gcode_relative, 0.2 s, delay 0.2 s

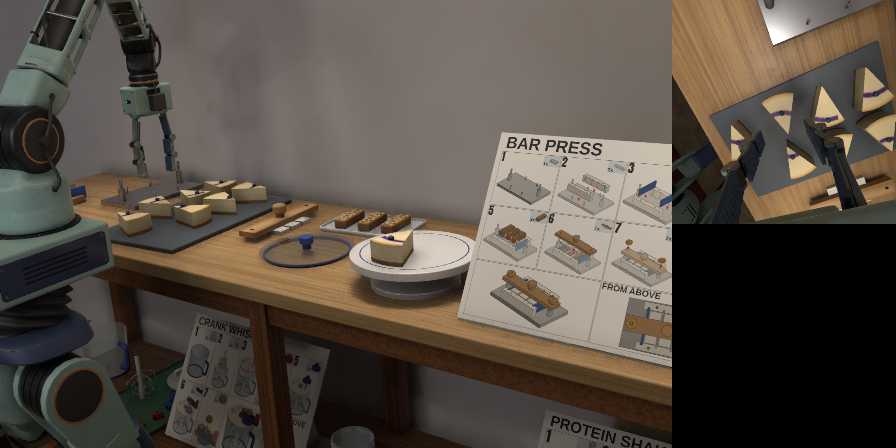R 505 249 135, -1 -1 -100, 99 -10 -1, 64. Base. Camera -711 -1234 538, 75 60 -29, 61 -79 -8

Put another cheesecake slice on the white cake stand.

G91 G1 X-0.3 Y0.3 Z-11.9 A-0.1 B0.0 C0.2 S64.1
